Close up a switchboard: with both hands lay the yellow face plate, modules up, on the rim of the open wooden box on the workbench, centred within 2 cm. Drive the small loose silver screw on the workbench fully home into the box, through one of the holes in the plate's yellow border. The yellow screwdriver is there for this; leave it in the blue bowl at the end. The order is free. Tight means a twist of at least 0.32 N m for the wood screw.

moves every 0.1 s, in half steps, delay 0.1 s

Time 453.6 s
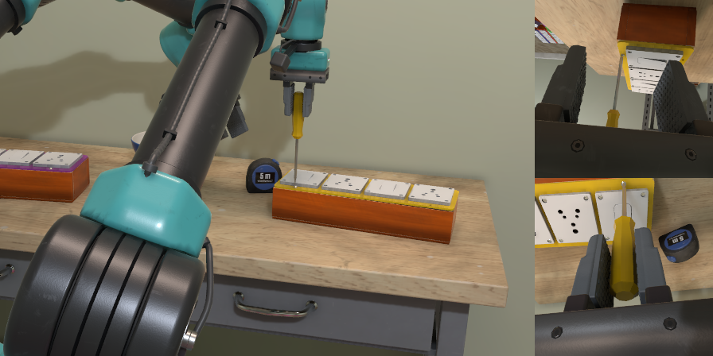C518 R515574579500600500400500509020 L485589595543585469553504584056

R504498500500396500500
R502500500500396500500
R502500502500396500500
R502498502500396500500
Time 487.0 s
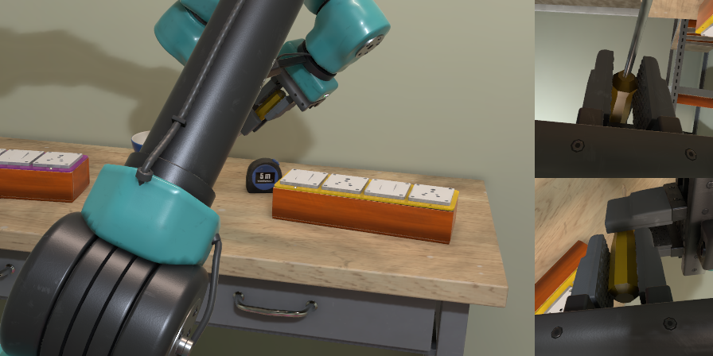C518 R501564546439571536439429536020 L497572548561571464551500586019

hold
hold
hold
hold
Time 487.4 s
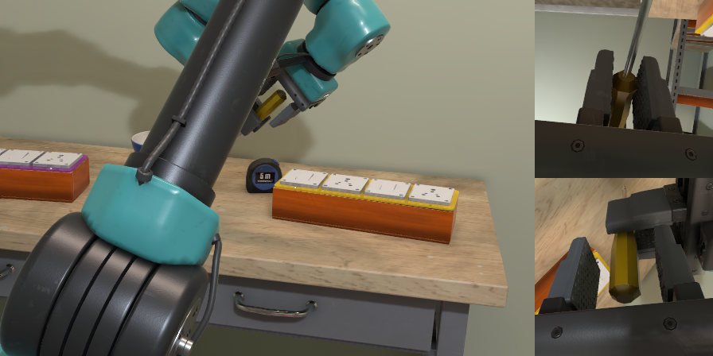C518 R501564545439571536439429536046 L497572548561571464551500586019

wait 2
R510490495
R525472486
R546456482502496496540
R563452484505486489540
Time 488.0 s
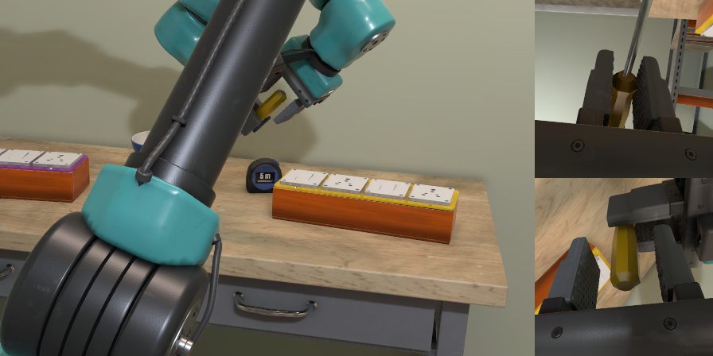C518 R503561544439571536439429536046 L497572548561571464551500586019

R568468500512474481540 L493496513
R558502523517460472532 L479492532
R548528540519452466500 L463488556502500500500
R546536544521450464500 L453486575508504501500
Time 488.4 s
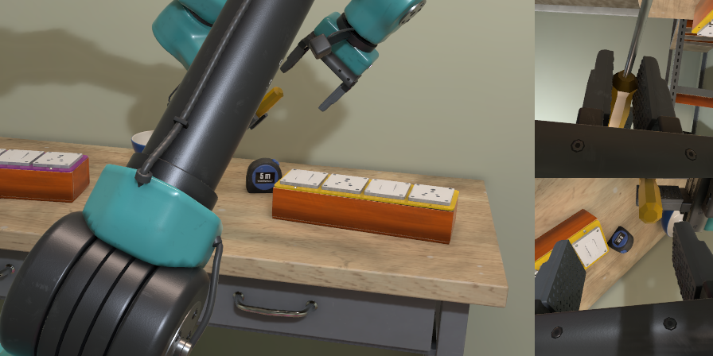C518 R517555544443576531425437517077 L495571551561571464551500586019

R547540546519450464500 L452486587520508502500
R549544546517448464500 L457490595533514505500
R549546546515446464500 L457494599543518506500
R551548545511448467500 L459498600547522508500
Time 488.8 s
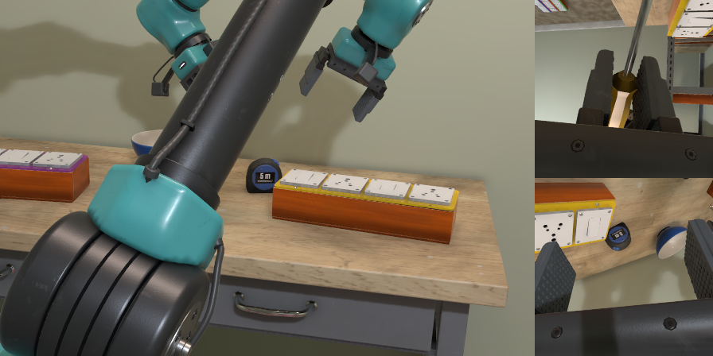C518 R527564553455587522411460477091 L485568570558576471556489582019

R551554547509446467500 L462500602549524509500
R551556547507446467500 L463504600549524511500
R551560549505444467500 L461508600547524514500
R553564549503444468500 L461512600547526514500
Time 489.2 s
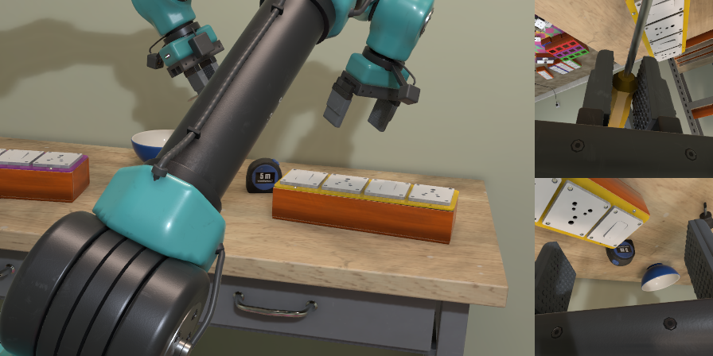C518 R539575563471595513422484440091 L477568592549587491571467562019

R553566549499446468500 L461518600546526516500
R553568549495446468500 L461522600544526518500
R546564542494454474500 L463524598542528520500
R535550533496464480500 L463528596542528520500
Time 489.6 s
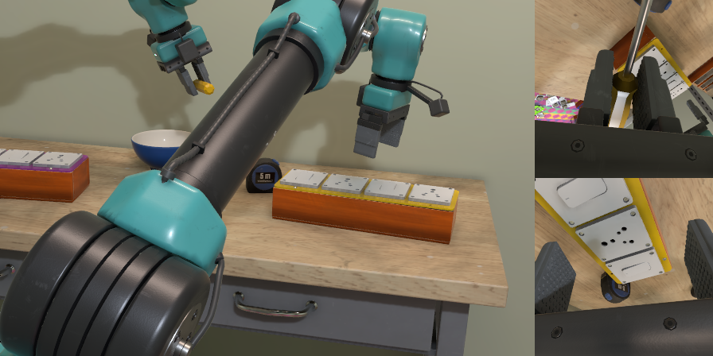C518 R551589574490599503452498412091 L468571614539591512585459534019

R522532522499478488500 L463532596540528520500
R509514509499492494500 L463534596538528522500
R502504502500498498500 L465538594538528524500
L465542592537528527500
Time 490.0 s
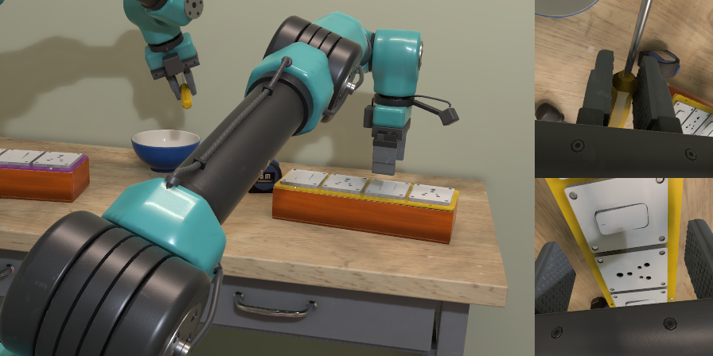C518 R557596578500600500468500405091 L460578635529590532595468503019

L467546592535528527500
L468548587533526525500
L475552571526522522500
L482556548520516516500
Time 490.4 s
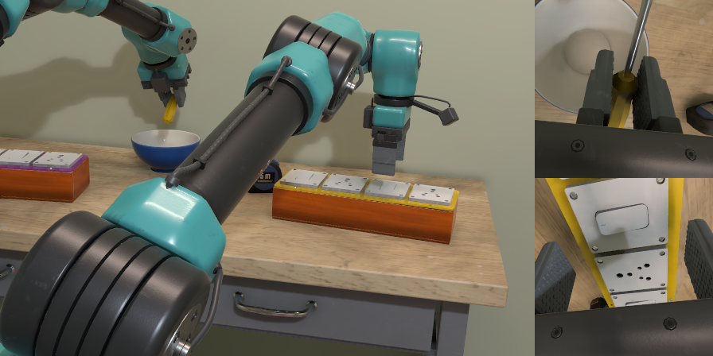C518 R556596578500600500469500405091 L452587655521584549597489478019

L493556527511510509500
L499560510504504504500
L500558502
L500550500
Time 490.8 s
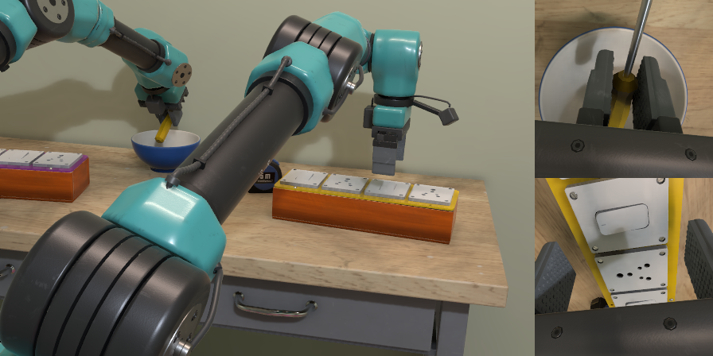C518 R556596578500600500469500405091 L450599662518581556595500469019

L500536500
L500516500
hold
hold
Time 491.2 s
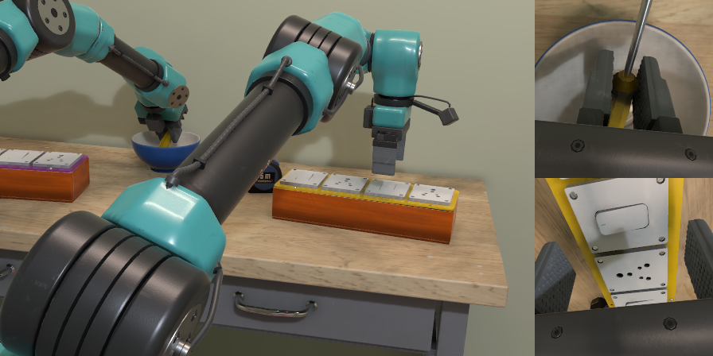C518 R556596578500600500469500405091 L449607663518581556595500470019

hold
L500502500
L500506500
L500510500
L500510500
L500510500
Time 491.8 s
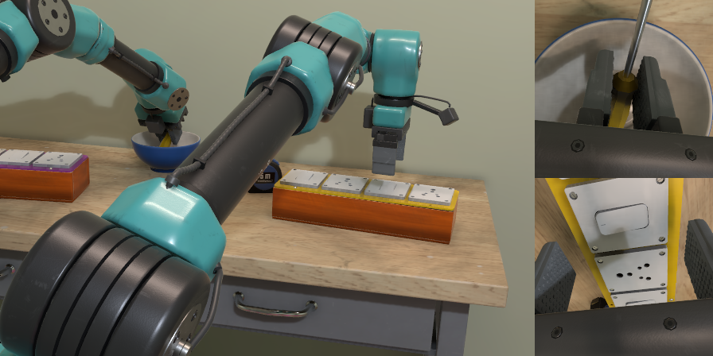C518 R556596578500600500469500405091 L449608663518581556595500469019

L500508500
L500508500
L500508500
L500508500
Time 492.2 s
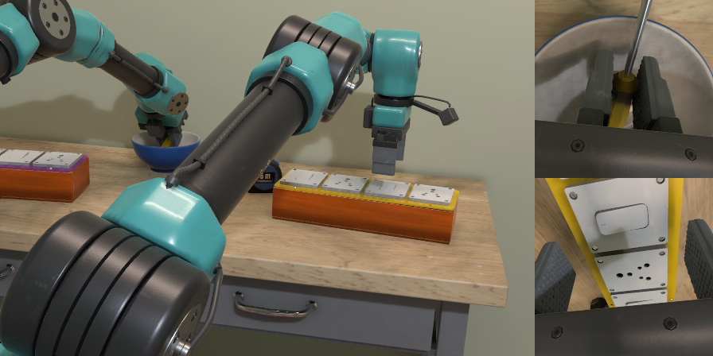C518 R556596578500600500469500405091 L450610663518581556595500469019

L500508500
L500500500
hold
hold
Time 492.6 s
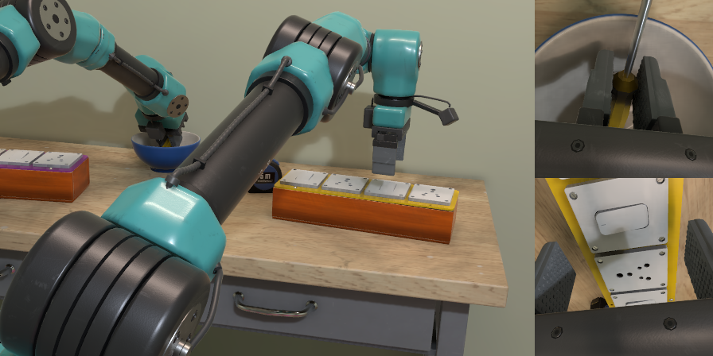C518 R556596578500600500469500405091 L450611663518581556595500470019

hold
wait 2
L500500500500500500520
hold
hold
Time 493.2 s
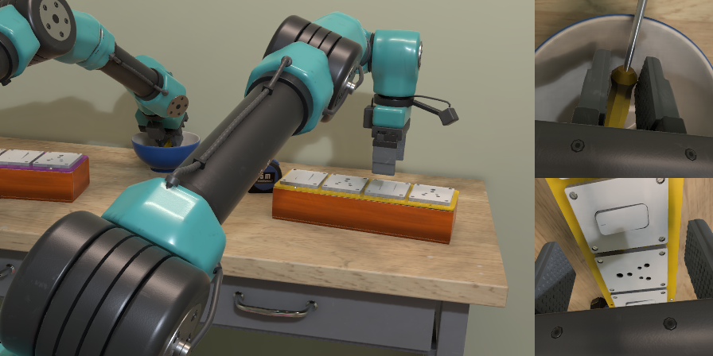C518 R556596578500600500469500405091 L450611663518581556595500470028

hold
hold
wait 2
L497484492
L494464480
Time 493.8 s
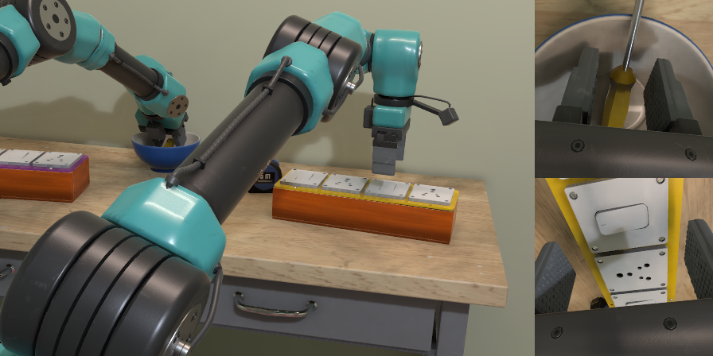C518 R556596578500600500469500405091 L450611662518581556595500470039

L491450473
L491448473500500500536
L491442473
L493442471
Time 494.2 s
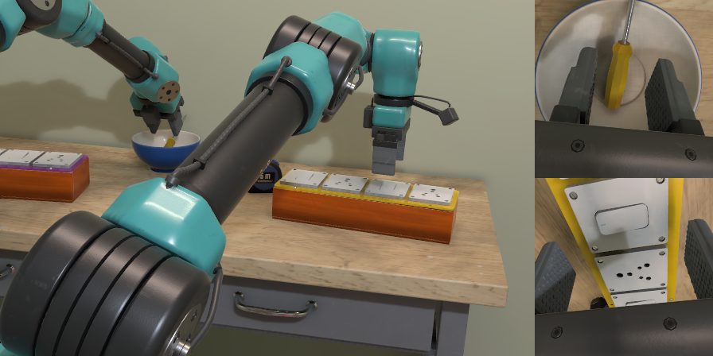C518 R556596578500600500469500405091 L448600657518581556595500470046

L491432469
L489420467
L489412467
L491408465
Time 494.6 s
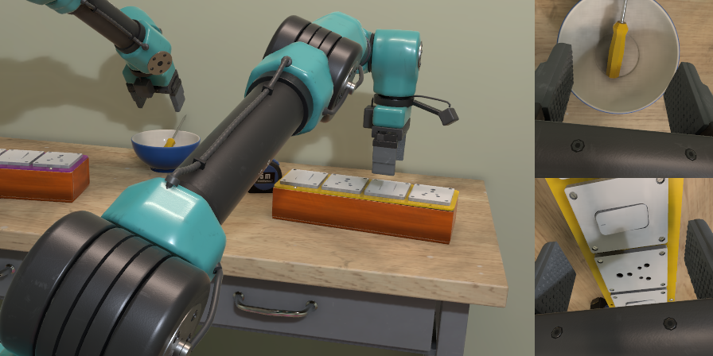C518 R556596578500600500469500405091 L445584650518581556595500470075

L491406465
L489414467
L491428473
L494446478
